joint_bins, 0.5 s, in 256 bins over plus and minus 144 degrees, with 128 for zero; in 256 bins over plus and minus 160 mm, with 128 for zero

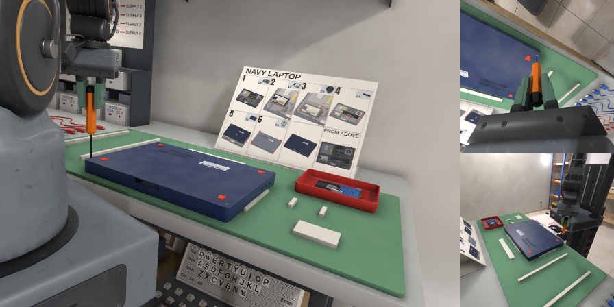R joints -48 15 118 0 47 0, 320 287 158, 0 0 -100, -74 67 0, 18. Torso joints 540. Base. Camera -9 -317 257, 78 57 -27, 61 -78 12

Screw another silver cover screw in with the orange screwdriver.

129 128 128 128 128 158 23 128 128 128 128
